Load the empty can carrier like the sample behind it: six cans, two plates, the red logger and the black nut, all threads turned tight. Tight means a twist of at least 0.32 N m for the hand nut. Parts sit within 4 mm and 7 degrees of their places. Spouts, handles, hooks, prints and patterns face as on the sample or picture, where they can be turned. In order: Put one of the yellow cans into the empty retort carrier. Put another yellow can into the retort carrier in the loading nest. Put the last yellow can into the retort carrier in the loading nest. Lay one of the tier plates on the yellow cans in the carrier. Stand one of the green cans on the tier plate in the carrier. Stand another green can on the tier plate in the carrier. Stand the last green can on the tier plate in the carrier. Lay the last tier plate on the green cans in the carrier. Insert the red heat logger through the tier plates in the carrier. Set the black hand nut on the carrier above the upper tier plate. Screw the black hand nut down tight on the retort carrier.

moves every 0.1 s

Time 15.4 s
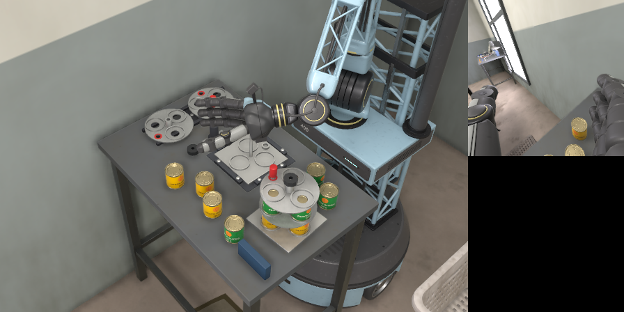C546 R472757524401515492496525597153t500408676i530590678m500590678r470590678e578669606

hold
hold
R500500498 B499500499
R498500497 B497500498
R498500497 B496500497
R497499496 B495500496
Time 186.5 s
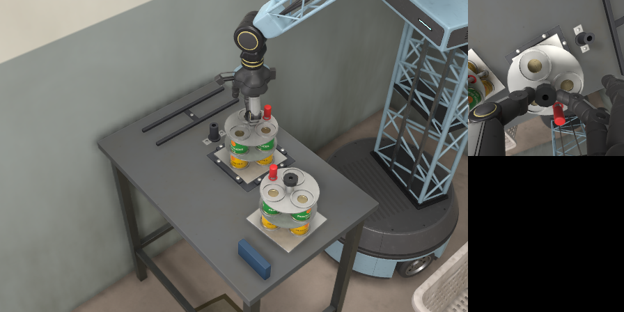C546 R502782567500600500492500600029t500472675i530596676m500524677r470600675e586636546

R501500502501544500500
R501500502500543500500e509515488
R500500502500542500500
R500500502500542500500e508514490
R500500501500543500500
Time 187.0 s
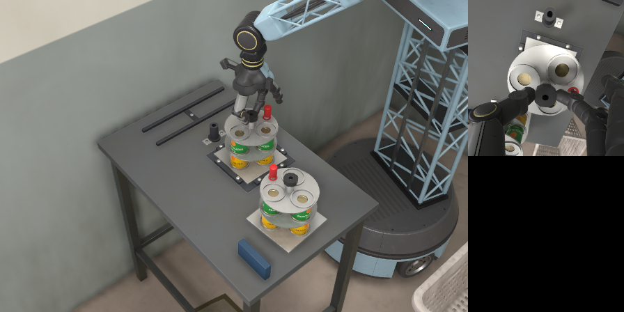C546 R503783567500600500566500575029t500472675i530595677m500524677r470600675e591644540

R500500501500543500500e507513491
R500500501500542500500
R499500501500542500500e506513492
R499500501500541500500e508518490
R499500501501540500500e509520489
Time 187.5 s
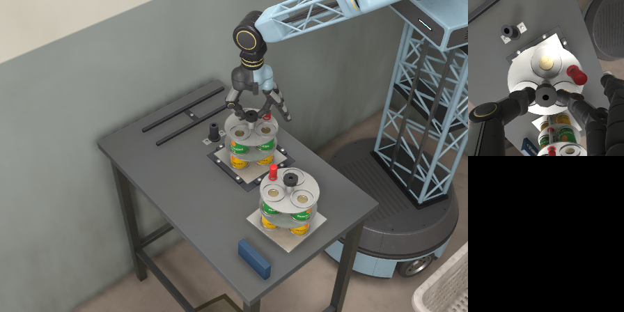C546 R503783567501600500600499507029t500472675i530595677m500525678r470600675e595652535

R499500501501533501500
R499500502500518501500
hold
hold
R500500500500500500500
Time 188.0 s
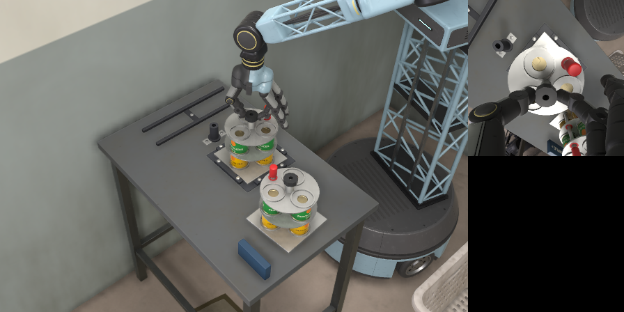C546 R503783567500600500598500483029t500472675i530595677m500525678r470600675e596655533

hold
hold
hold
R500500500500500500500
hold
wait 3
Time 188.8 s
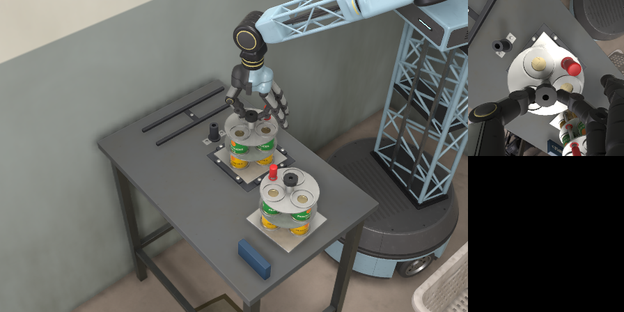C546 R503783567501600500598499482029t500472675i530595677m500525678r470600675e596655533

R499500501500498500500t500512496m500481494
R498499502500495501500t500501500m500498500
R498499502500493501500t500499500m500501500
R499500501500489500500
R500500501500477500500t500499500e498496502
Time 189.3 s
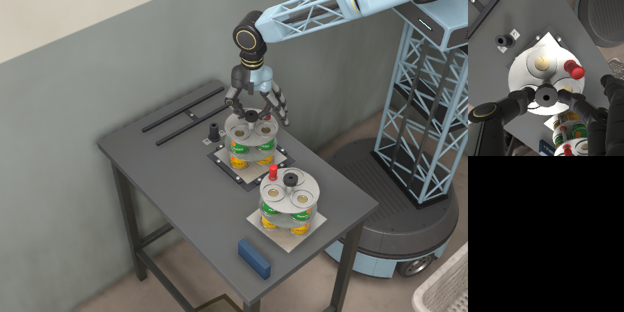C546 R503783567500600500600500497034t500471676i530595677m500528678r470600675e595653534

R500499501500464500500t500498500m500499500
R500498501500458500500t500495500m500502499
R499499500500457500500t500495499e496489506
R500499499500457500500t500495499
R501499499500458500500t500498500i500510495m500502500r500508495
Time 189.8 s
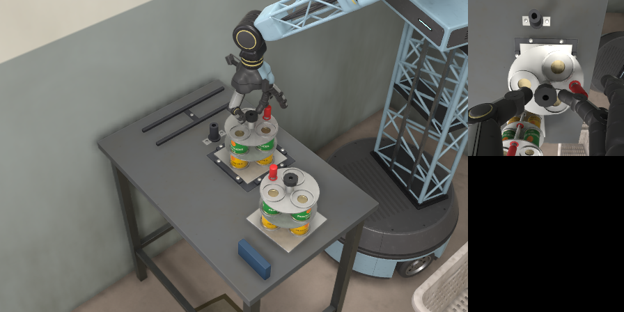C546 R502782567500600500573500568042t500465675i530595677m500530677r470600675e593648537

R501499501500458500500t500500501i500517491r500514491e495487508
R500499501500457500500i500517490m500502501r500515490
R500499499500457500500i500514490r500515489e494488508
R499499500500458500500i500510493r500512491
R500500501500458500500i500511491r500509493e492488510
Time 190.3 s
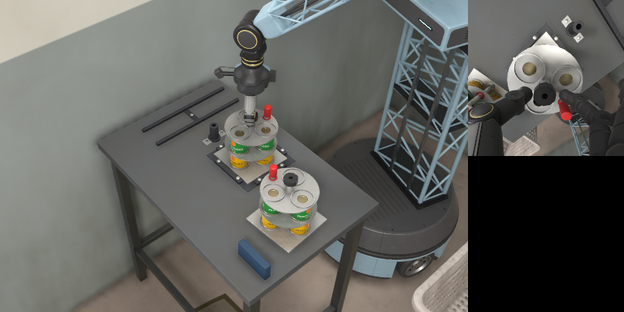C546 R502782567500600500502500600043t500466676i530617663m500532678r470621660e589641542

R500500501500457500500i500509493r500505496
R501499500500456500500r500502498e491486512
R501500500500456499500e487482517
R500500500500456499500e481476525
R499499500500455500500r500503498
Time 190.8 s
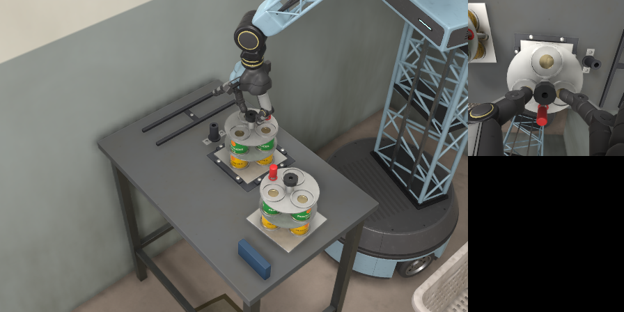C546 R502782567500600500428500569043t500466676i530624657m500532678r470622659e583631551

R500499500499455500500
R501500500500454500500r500502498
R500500500500453500500e488488518
R500499501500452499500
R501499500500452499500
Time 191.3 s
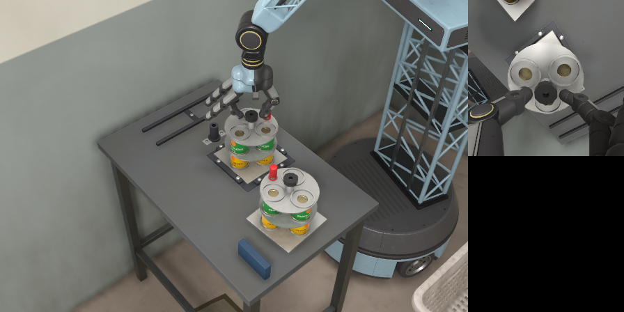C546 R503782567500600500401500488043t500466676i530624657m500532678r470625657e575623562

R500500500500451500500e486488521
R500500500499449500500
R500500500499448499500e485490523
R500499501500447500500
R500500500500446500500
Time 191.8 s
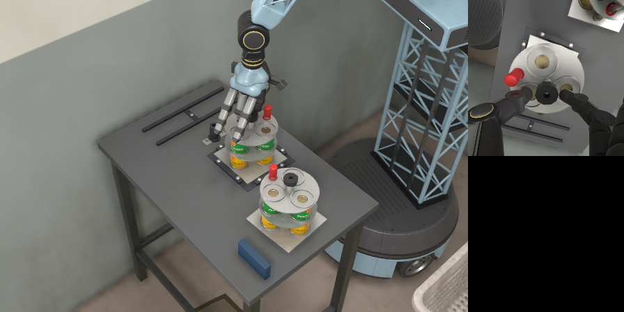C546 R503782567500600500454500411043t500466676i530624657m500532678r470625657e567617574

R500500500500446500500
R499499501500446499500
R500499500500445499500e485494524
R501500500499445500500
R501501500499445500500e485497524
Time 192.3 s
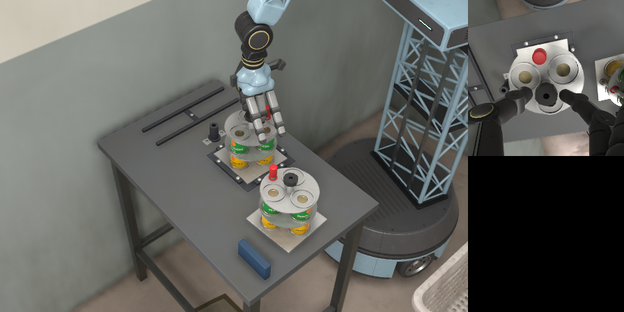C546 R503782567500600500553500415043t500466676i530624657m500532678r470625657e558614587

R500501500499445500500
R500500499500445500500
R500500500500446500500e486500523
R500501500500446500500
R500501500499445499500
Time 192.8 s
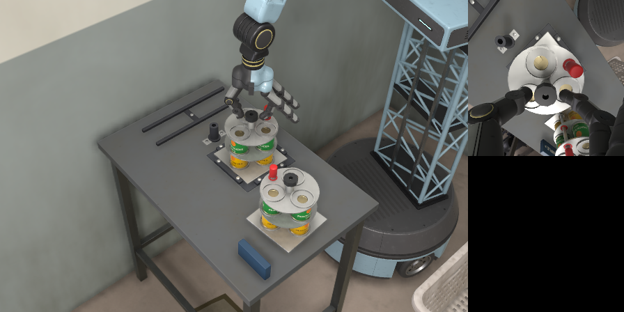C546 R503782567500600501600500502043t500466676i530624657m500532678r470625657e551614600

R500501500499459499500e488502519
R499500501499482500500
hold
hold
hold
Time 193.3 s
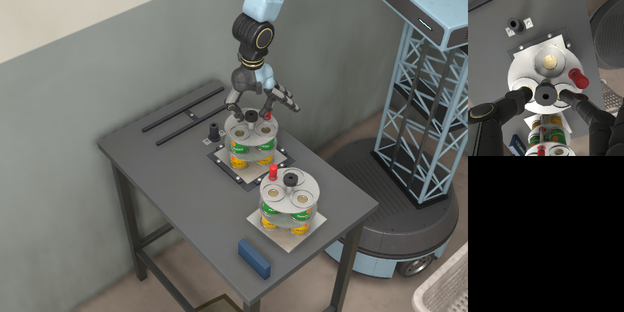C546 R502783567500600500596500528043t500466676i530624657m500532678r470625657e548614604

hold
R501500500500502500500t500503500m500497500
R501500500501504500500t500506500m500494500
R500500500500507500500
R500500499500511500500t500501500m500494500
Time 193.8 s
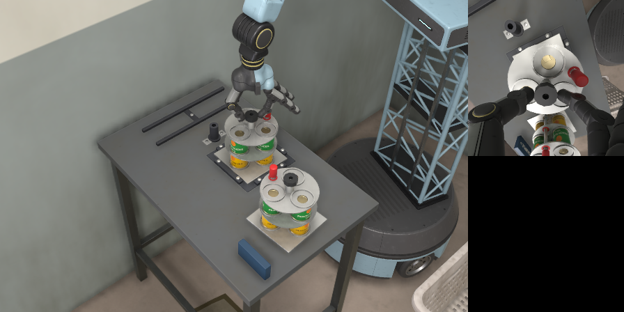C546 R502783567500600500598500520036t500469676i530624657m500528679r470625657e548614603

R500500501500523500500t500502499m500498499
R500500501500535500500t500510497i500498501m500485495r500497503
R500500500500541500500t500518494i500495505m500474490r500493506
R500499500501542500500t500523491i500492506m500466485r500493506
R500499500501542501500t500522492i500492506r500492506e514500477
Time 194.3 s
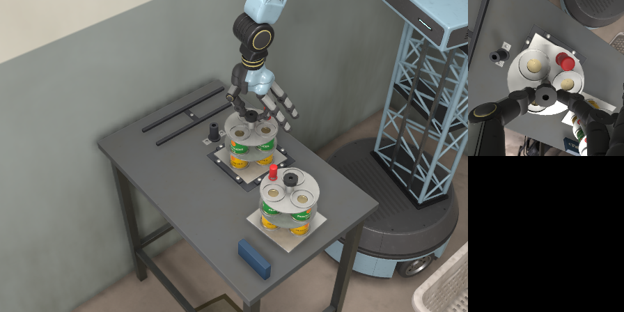C546 R503783567500600500589500454030t500472675i530618662m500525677r470619662e552614596

R500499500500541501500t500522492i500492506m500466485r500492506
R500499500500541501500i500492505r500492506
R499499501500542500500i500492505r500492505e514502478
R499499501501543500500i500492505r500492505
R500499501501544501500i500492505r500492505
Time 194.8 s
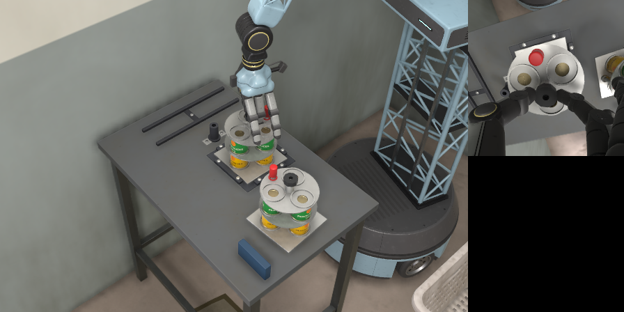C546 R503783567500600500530500405029t500472675i530607670m500525677r470607670e559615585

R499499501501544501500i500492505r500492505
R499499501500544501500i500492504r500493504
R499499501500545501500i500492504r500496502
R499499502501545500500e516507475
R499499502501545500500i500496502r500498501
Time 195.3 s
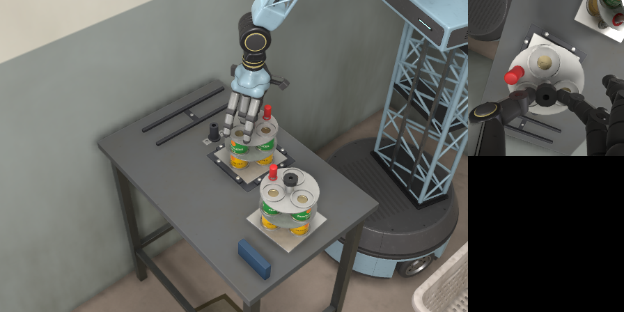C546 R503783567499600501449500414029t500473675i530596676m500525677r470599675e566617575

R499499502501544501500
R500499503501544501500
R500499503500545500500e516511477
R500499503500545500500
R500499503501545500500
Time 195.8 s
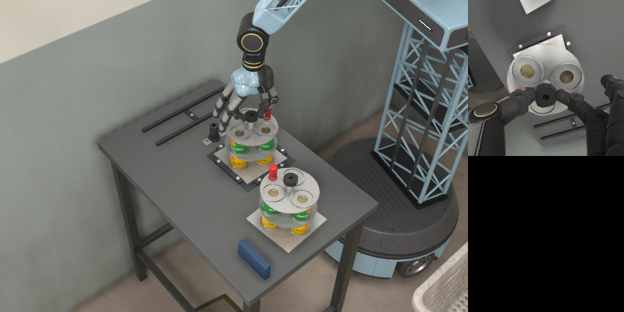C546 R503783567499600501402500481029t500472675i530595676m500525678r470598675e574623563

R500499503501545500500
R500499503501544500500
R500499503500544501500e513514481
R500499503500545501500
R501499503500545500500
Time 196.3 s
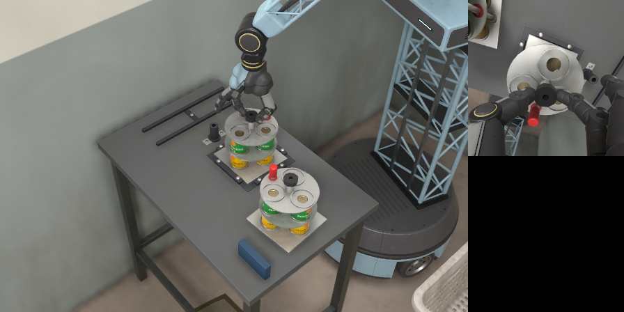C546 R502783567500600501420499560029t500472675i530595676m500525678r470598675e581630553

R501499503500545500500e512515483
R501499503501545500500
R501499503501544500500
R501499503500544500500e510514487
R501499502500545500500
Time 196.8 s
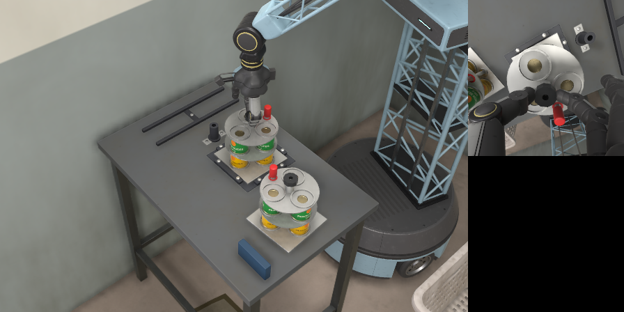C546 R502783567501600500491500600029t500472675i530595676m500524678r470598675e586637545

R501498502501545501500
R500499502500544501500e510514488
R500498502500544500500
R500498501500543500500
R500499501500543500500e508512491
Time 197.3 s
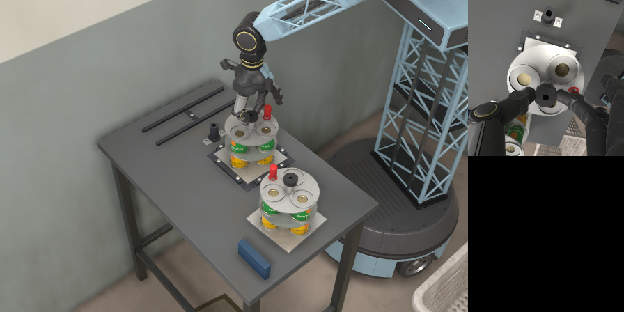C546 R503783567501600500567500574029t500472675i530595676m500525678r470598675e591645539

R500498501500543501500
R500498501500543501500e509513491
R499498501500542500500
R499498501500542500500
R499498501500543501500e507511493
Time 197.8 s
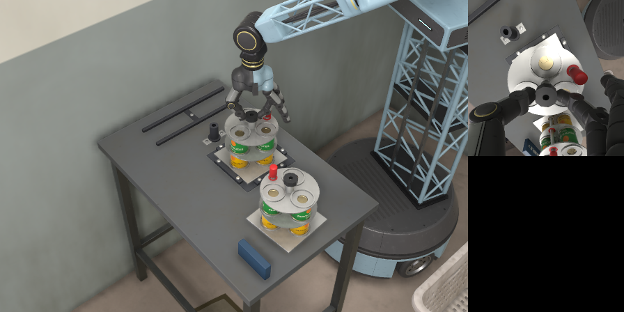C546 R503783567500600500600500504029t500473675i530595676m500525678r470598675e594651535

R499498501500532501500
R499498501500514500500
R499498501500503500500
hold
R500500500500500500500
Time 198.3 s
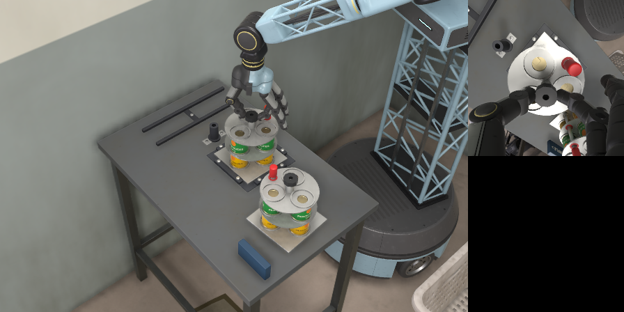C546 R503783567500600500598500483029t500473675i530595676m500525678r470598675e596654534

hold
hold
hold
hold
R499499501500498500500t500512496m500481493
R499498501500496501500t500501500m500498500
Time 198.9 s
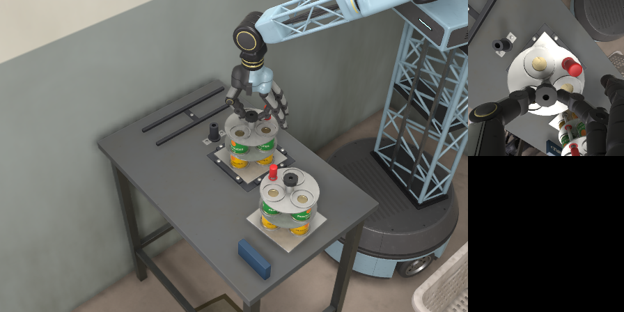C546 R503783567501600500599499485030t500473675i530595676m500526678r470598675e595653534

R499498501500493501500t500499500m500500501
R499498501500489501500m500499500
R499499501500477500500t500499499m500499499e499495502
R500499501501465500500t500499500m500499499
R500499501501459500500t500495500m500502499
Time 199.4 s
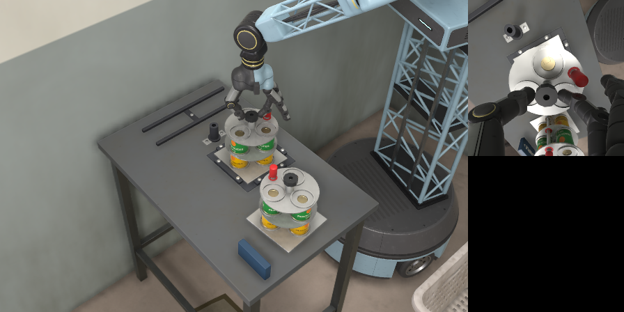C546 R503782567500600500597500526036t500470676i530595676m500529679r470598675e595651535

R500498500500458500500t500494500i500514492m500503499r500513492e495488507
R501498500500457500500t500494500i500517491r500516490
R501499500500457500500t500498500i500517490r500516490
R500499500500457500500i500515490r500516489e493488508
R500500500501457499500i500514490r500512491
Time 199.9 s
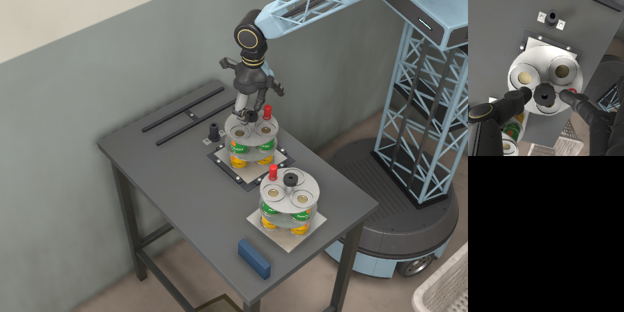C546 R503782568499600500548500587044t500465676i530616664m500532678r470618663e591643540

R500500499501457500500r500509493
R500499500500457500500i500506495e492486511
R500499501500457500500
R500500500500457500500
R500500500500457500500i500501499r500502498e490487513
